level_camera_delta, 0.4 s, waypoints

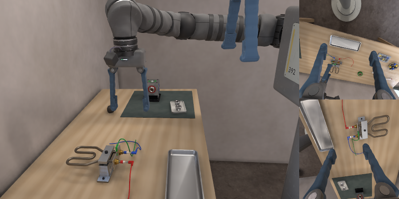R -70 266 616, -1 100 0, -99 -1 13, 80. L 188 96 505, 0 100 0, -3 0 -100, 124. Camera 1322, -2 38 93, 100 5 0

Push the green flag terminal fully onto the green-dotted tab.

R503499500500500499500 L500500500
